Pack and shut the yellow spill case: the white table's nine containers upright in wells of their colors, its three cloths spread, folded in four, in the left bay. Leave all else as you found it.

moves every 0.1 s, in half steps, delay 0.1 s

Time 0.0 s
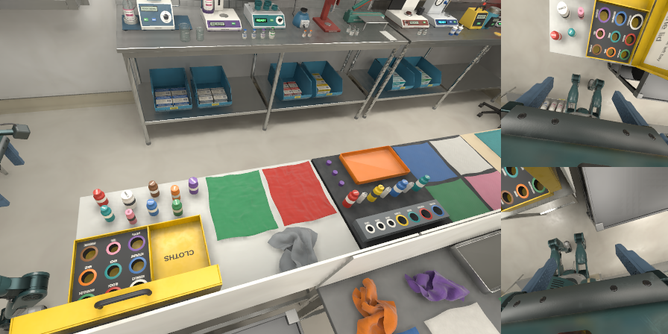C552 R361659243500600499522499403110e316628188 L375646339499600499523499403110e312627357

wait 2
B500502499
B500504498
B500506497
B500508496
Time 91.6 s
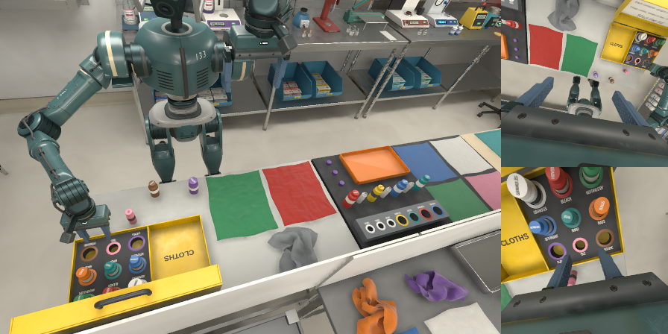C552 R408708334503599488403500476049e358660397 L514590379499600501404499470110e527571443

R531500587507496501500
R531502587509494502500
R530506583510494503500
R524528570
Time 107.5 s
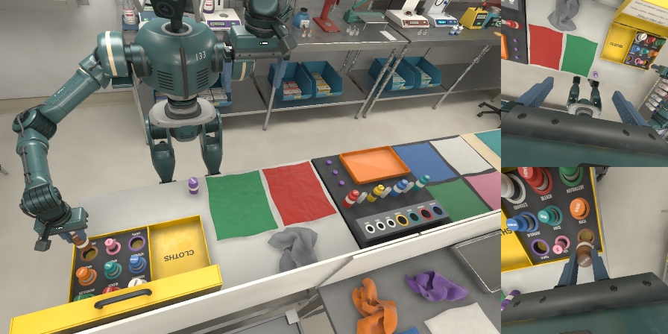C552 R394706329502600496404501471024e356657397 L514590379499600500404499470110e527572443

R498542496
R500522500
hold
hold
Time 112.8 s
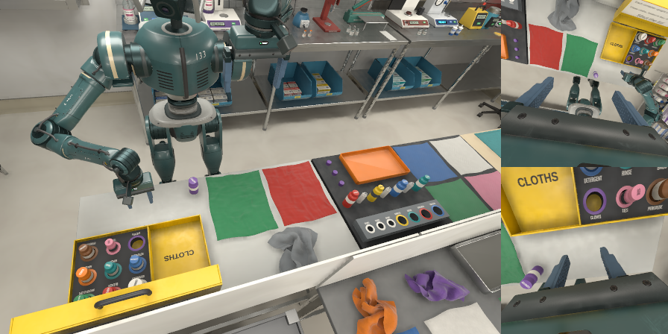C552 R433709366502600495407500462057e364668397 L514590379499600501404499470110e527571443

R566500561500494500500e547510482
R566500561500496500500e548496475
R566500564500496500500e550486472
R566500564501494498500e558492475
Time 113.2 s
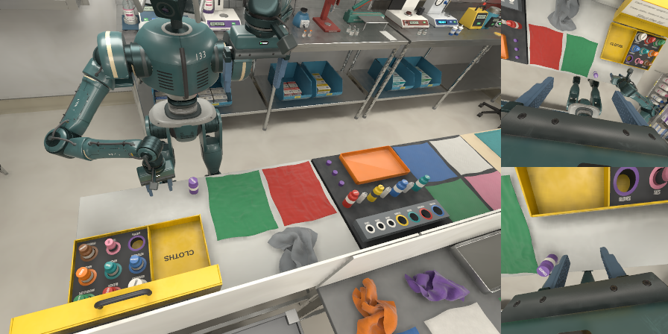C552 R448709380502600495409499459057e374670393 L514590379499600500404499470110e527572443

R568500563501494498500e562490476
R566500564500494500500e569492480
R563504561500494500500e568488482
R554526551e556502493
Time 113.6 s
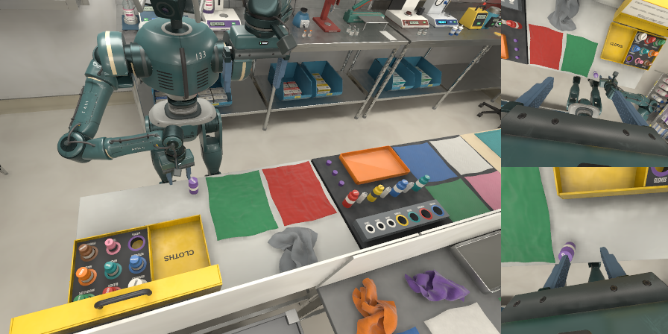C552 R462709394502600495411499455057e388668388 L514590379499600501404500470110e527571443

R541546538501498498500e542518506
R522550521
R506540508
R499522502
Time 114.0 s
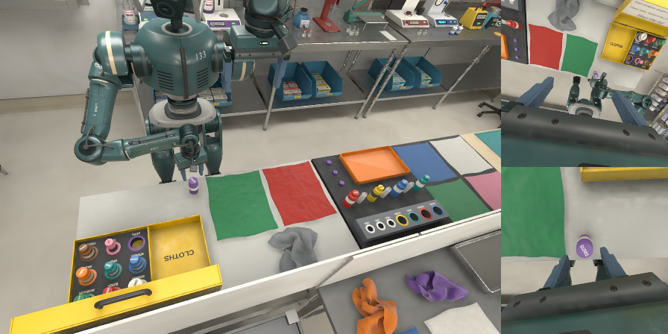C552 R471717402502600495412500453057e397670389 L514590379499600501404499470110e527572443

hold
hold
hold
R501508498
R500516497
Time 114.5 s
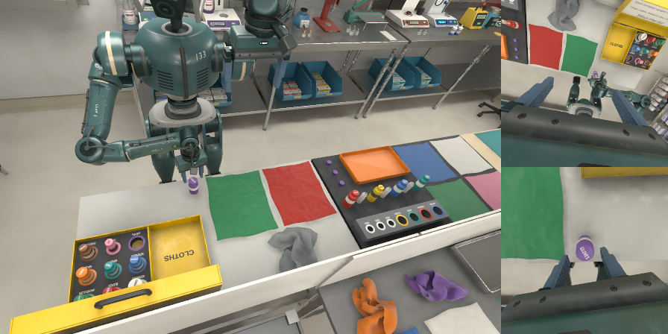C552 R471720402502600496412500453057e397672389 L514590379499600500404499470110e527572443

R498526499
R498532499
R500528500
R501520498500498500500
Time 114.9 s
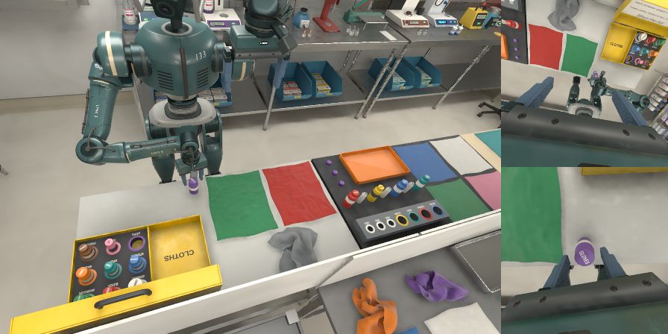C552 R471724402502600496412500453057e396673390 L514590379499600500404499470110e527572443

R500510500
hold
hold
R500500500500500500495
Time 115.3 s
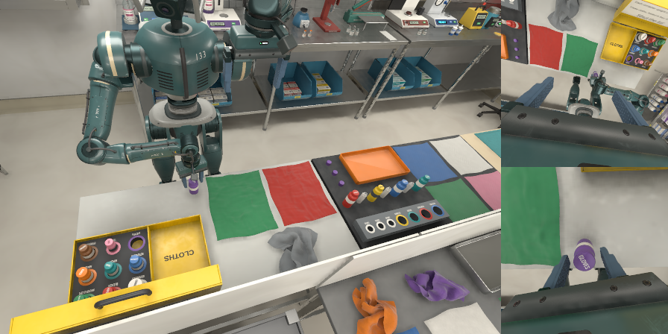C552 R471728402502600496412500452057e396674391 L514590379499600500404499470110e527572443

hold
R500500500500500500495
hold
R500500500500500500495
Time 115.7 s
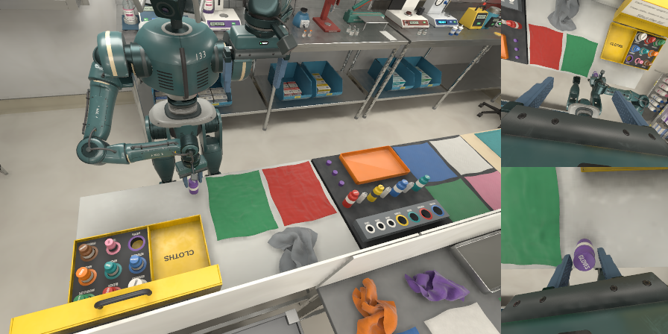C552 R471728402502600496412500452048e396674391 L514590379499600500404499470110e527572443

hold
R500500500500500500495
hold
R500500500500500500495
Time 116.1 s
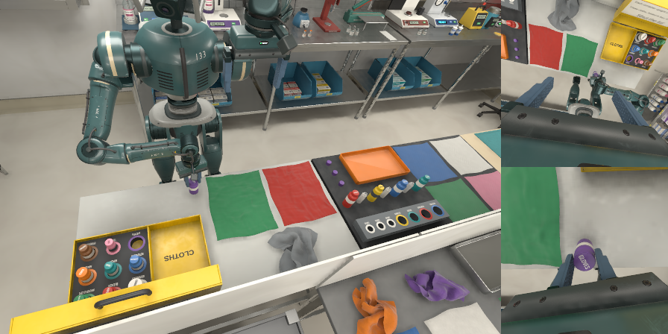C552 R471728402502600496412500452038e396674391 L514590379499600500404499470110e527572443

hold
hold
hold
R500480500500500500495
R500456500
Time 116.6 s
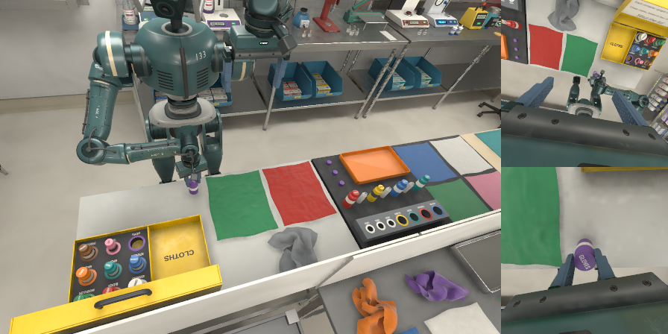C552 R471728402502600496412500452036e396674391 L514590379499600500404499470110e527572443

R498430496
R495418488
R479428466502504501500
R463448445502506501500
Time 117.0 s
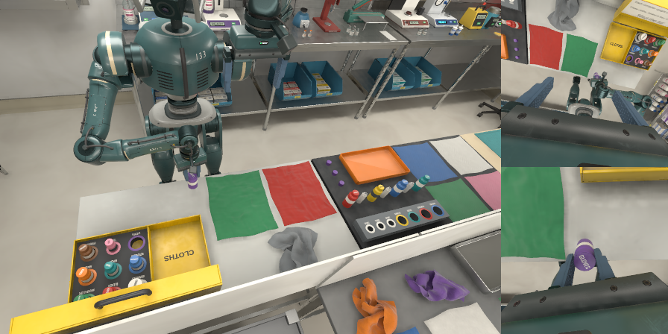C552 R470714401503600495412500452036e396670388 L514590379499600500404499470110e527572443

R452470430500506500500e445466490
R450486423500508500500e441470495
R447494421499508502500
R448496419499508502500
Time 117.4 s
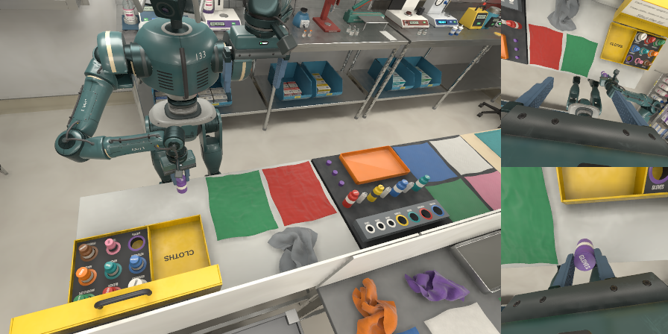C552 R461707387502600496410500457036e386663386 L514590379499600500404499470110e527572443

R447496421500508500500
R447496421500508500500
R448496422500506500500
R448496422500506500500
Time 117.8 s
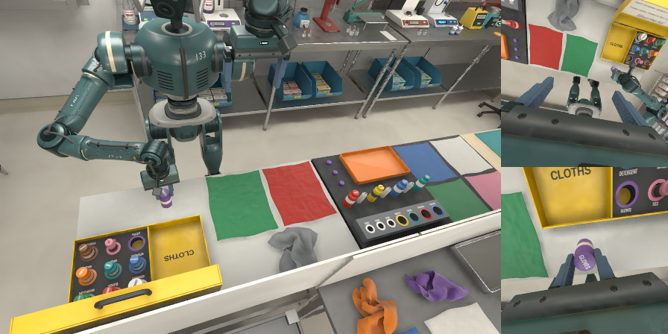C552 R450705369502600496407500462036e376659387 L514590379499600500404499470110e527572443

R447494421499508502500
R447496421499508502500
R448498422500510500500
R451506425500510500500
